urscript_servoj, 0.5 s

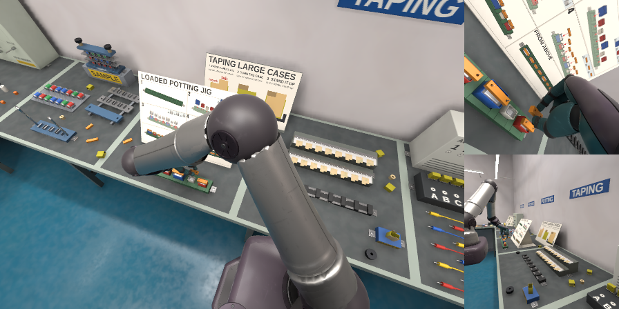R joints -60 48 24 86 121 -77 -81, 292 431 94, -2 -41 -91, 100 3 -3, 0, tips 15 37 125, 16 61 126, 7 44 71, -10 41 63, -22 39 57. Torso joints 719. Base. Head 20 57. Camera 7 181 741, 52 18 -84, 34 -94 0
servoj([-1.0525, 0.8434, 0.4123, 1.5040, 2.1035, -1.3436, -1.4190])
rq_move(254)
set_thumb([0.015, 0.037, 0.125])
set_index([0.016, 0.061, 0.126])
set_middle([0.007, 0.044, 0.071])
set_ring([-0.010, 0.041, 0.063])
set_little([-0.022, 0.039, 0.057])
set_torso([0.719])
set_base([0.000, 0.000, 0.0000])
set_head([0.3449, 0.9901])

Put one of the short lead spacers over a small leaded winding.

servoj([-1.0999, 0.9057, 0.3915, 1.4381, 2.1163, -1.3562, -1.4018])
rq_move(255)
set_thumb([0.016, 0.039, 0.124])
set_index([0.016, 0.058, 0.125])
set_middle([0.007, 0.043, 0.071])
set_little([-0.021, 0.039, 0.058])
set_head([0.3427, 0.9897])
